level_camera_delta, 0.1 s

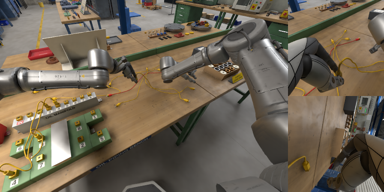R 326 458 590, 76 51 -39, 46 0 89, 16, tips 15 28 134, 16 74 135, 7 47 80, -11 43 71. L -47 385 498, 52 85 -1, -3 0 -100, 2, tips 16 -38 135, 17 -63 136, 7 -49 67, -11 -47 60. Base. Head -9 46. Camera 538, 0 72 69, 100 0 0

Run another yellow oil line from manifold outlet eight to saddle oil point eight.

R495507502500500500500t500500500i500500500m500500500r500500500 L502500500500499500498t501481493i503519493m500500500r500500500 B500500500
